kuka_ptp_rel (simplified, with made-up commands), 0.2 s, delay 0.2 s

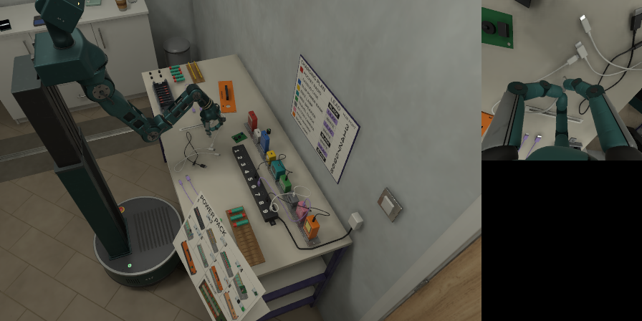R joints -12 18 105 -14 -89 -170, 503 47 60, -8 -11 -99, -99 8 7, 3, tips 0 -8 136, 11 6 154, -8 4 137. Torso joints 698. Base. Camera 221 -1145 1298, 22 60 -77, 94 -34 1

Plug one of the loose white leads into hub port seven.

PTP_REL {A1 0.25, A2 1.94, A3 1.81, A4 3.17, A5 -1.03, A6 0.84}
GRIP(0.0)
